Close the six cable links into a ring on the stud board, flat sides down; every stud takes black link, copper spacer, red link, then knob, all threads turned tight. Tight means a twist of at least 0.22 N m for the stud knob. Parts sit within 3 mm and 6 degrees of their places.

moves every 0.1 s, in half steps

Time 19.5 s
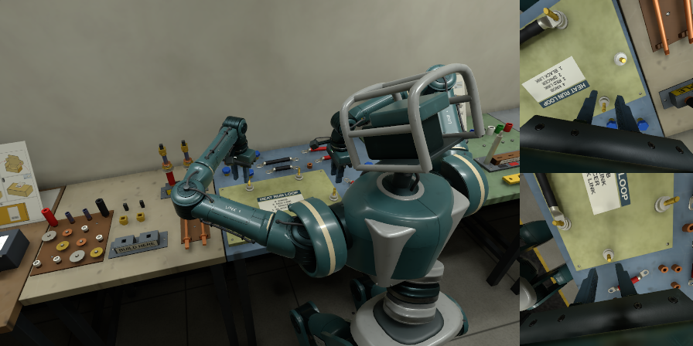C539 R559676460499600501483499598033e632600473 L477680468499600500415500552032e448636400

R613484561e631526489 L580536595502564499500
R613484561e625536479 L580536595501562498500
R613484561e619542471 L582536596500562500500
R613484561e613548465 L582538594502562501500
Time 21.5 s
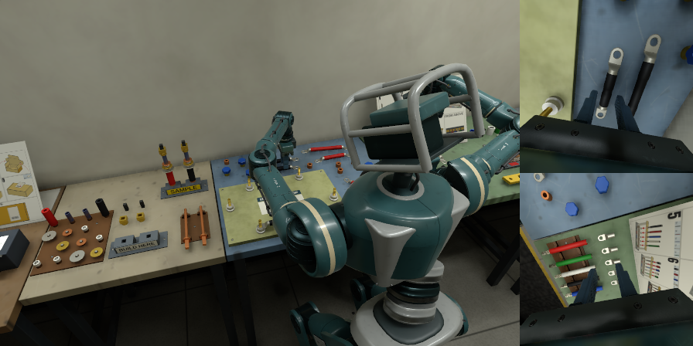C539 R645663507499600501483499598033e690633451 L517701514499600500483500599032e494645442

L502500501
L506500502
L508502502500502500500
L506506502
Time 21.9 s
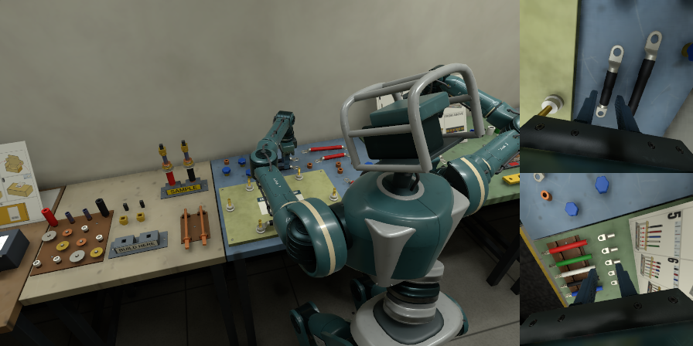C539 R645663507499600501483499598033e690633451 L518702514499600500484500599032e495645442

L502510501
L500512500
L500512500
L500510500
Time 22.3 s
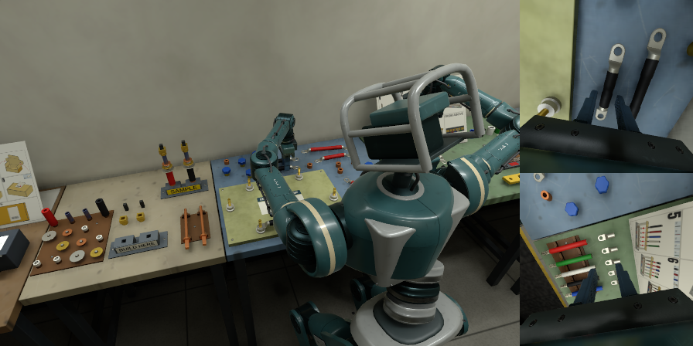C539 R645663507499600501483499598033e690633451 L518704514500600500484500599032e496647442

L500510500
L500510500
L500510500
hold
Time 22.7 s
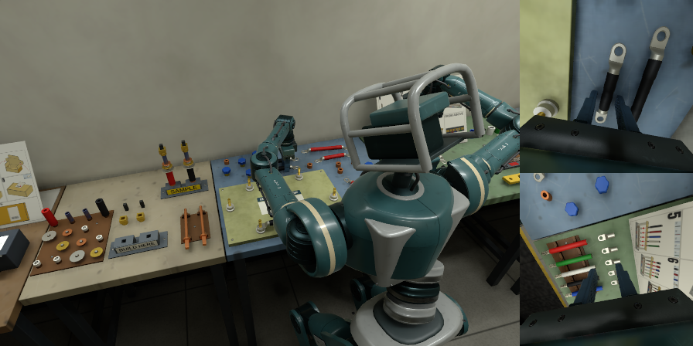C539 R645663507499600501483499598033e690633451 L518706514499600500484500599032e496648442

hold
hold
L500500500500500500476
hold
hold
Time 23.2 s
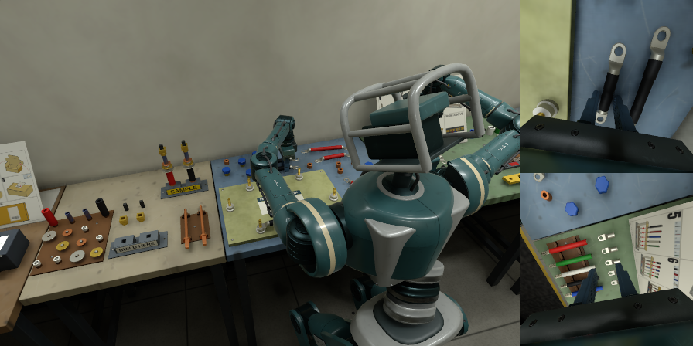C539 R645663507499600501483499598033e690633451 L518706514499600500484500599021e496648442

hold
hold
hold
L500494500
L500474500
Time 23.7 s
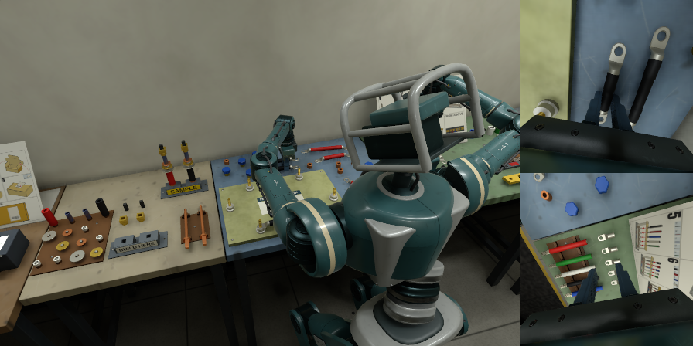C539 R645663507499600501483499598033e690633451 L518705514499600500484500599017e496648442

L497450495
L487426481500498500500
L471422466500490500500e443456474
L446438444500474500500e413462457
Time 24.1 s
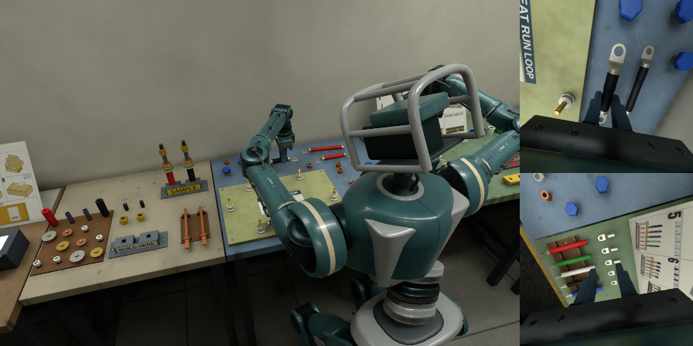C539 R645663507499600501483499598033e690633451 L514691509499600501479499598017e489641440

L426462426500458500500
L413476415498448499500
L409482412498444499500
L409482412498444499500e409490412
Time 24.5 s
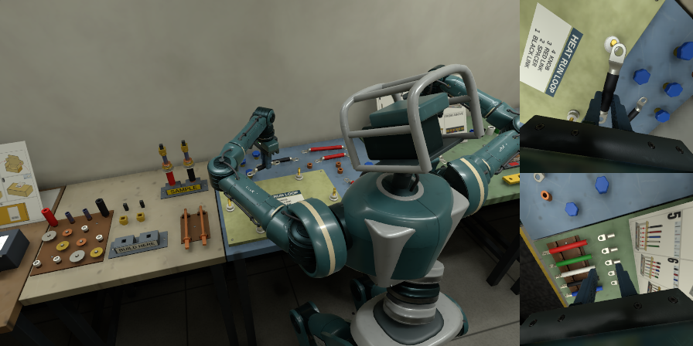C539 R645663507499600501483499598033e690633451 L495686491499600501444499583017e467638425

L409484412500444500500
L411484415500446500500
L419490421498454499500
L436498437498472499500
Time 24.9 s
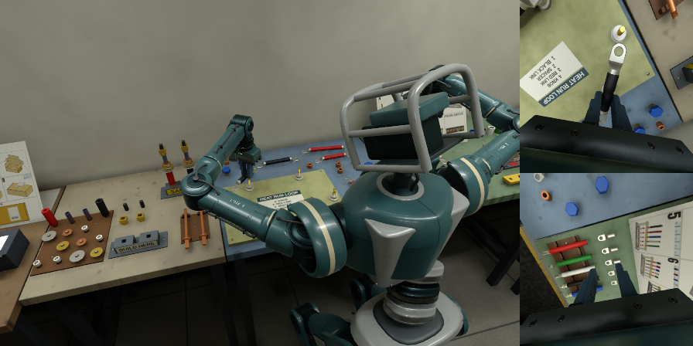C539 R645663507499600501483499598033e690633451 L478683474499600501419499558017e452637406

L457508456498486499500
L478518477
L490520491
L496516499
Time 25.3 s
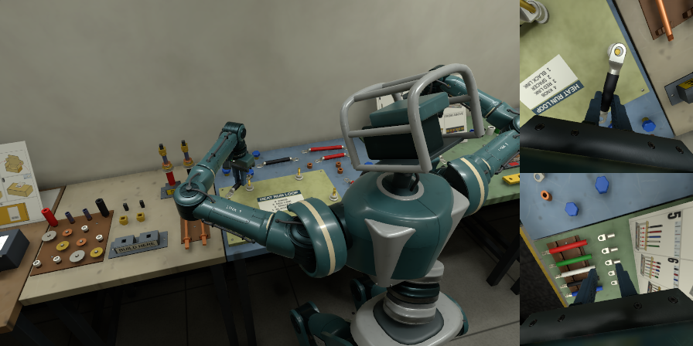C539 R645663507499600501483499598033e690633451 L473687470500600500417500555017e448639399

L498510501
L500506500
L500504500
hold
